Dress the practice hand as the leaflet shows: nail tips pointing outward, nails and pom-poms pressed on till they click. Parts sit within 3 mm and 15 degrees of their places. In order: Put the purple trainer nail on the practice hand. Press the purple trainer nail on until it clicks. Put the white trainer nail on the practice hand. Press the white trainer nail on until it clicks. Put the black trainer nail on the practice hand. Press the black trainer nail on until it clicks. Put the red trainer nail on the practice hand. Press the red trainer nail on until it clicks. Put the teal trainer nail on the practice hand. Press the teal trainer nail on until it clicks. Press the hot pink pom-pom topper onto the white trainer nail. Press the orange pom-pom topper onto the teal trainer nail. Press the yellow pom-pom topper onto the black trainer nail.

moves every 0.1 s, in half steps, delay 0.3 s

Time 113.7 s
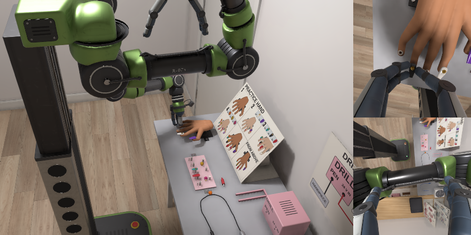C540 R502595453500600500598500520126t500425646i512574647m488574647e545620465 L512789583499600505531505405008t500514645i512488646m488488646e438708550

L497502500
L497506500
hold
L498506499
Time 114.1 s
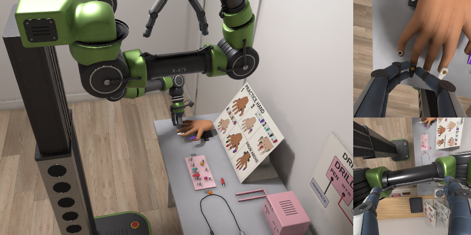C540 R502595453500600500598500520126t500425646i512574647m488574647e545620465 L512789583499600505531505405008t500514645i512488646m488488646e438708550

hold
hold
hold
hold
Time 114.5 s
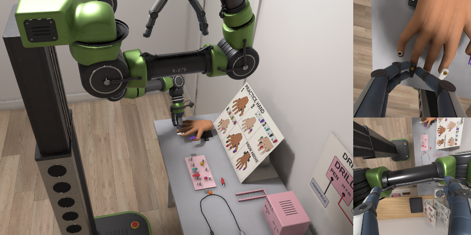C540 R502595453500600500598500520126t500425646i512574647m488574647e545620465 L512790583499600505531505405008t500514645i512488646m488489646e438708550

L497500500
L497498500t500496498i500503499m500502499
Lt500499500i500501500m500501500
Lt500501500i500499500m500499500
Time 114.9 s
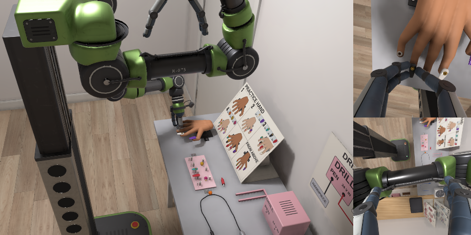C540 R502595453500600500598500520126t500425646i512574647m488574647e545620465 L512790583499600505531505405008t500514645i512488646m488489646e439708550

Lt500502500i500498500m500498500
Lt500503500i500497500m500497500
Lt500502500
L497498497t500502500
